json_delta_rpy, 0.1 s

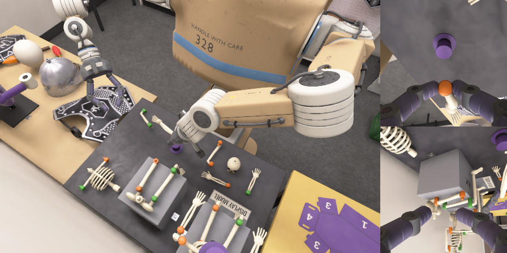R 379 -243 250, 41 65 -64, -85 53 0, 26, tips 0 -22 146, 0 21 146. L 327 -23 162, -19 -36 -92, 93 -35 -5, 10, tips 0 16 146, 0 -11 146. Base. Camera 610 195 832, -43 -27 -86, -52 85 0

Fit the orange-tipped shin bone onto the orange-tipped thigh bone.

{"left": {"position": {"x": 4.7, "y": -0.2, "z": -1.2}, "rotation": {"roll": -0.4, "pitch": -4.8, "yaw": -4.6}, "grip": 0.00}}
